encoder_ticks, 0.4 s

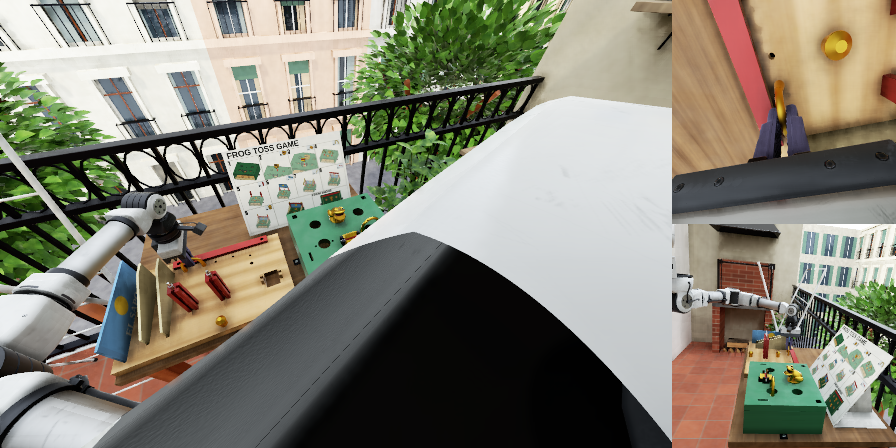R joints -43 90 96 86 90 84 68, 814 -1 63, 0 1 -100, -93 36 0, 8. Torso joints 607. Base. Camera 228 -55 638, 49 -47 -73, -69 -72 0
1564,3069,3137,3025,3075,3009,2821,8,607,0,0,2048

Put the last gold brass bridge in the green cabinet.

1563,3119,3095,3078,3031,3051,2772,0,607,0,0,2048
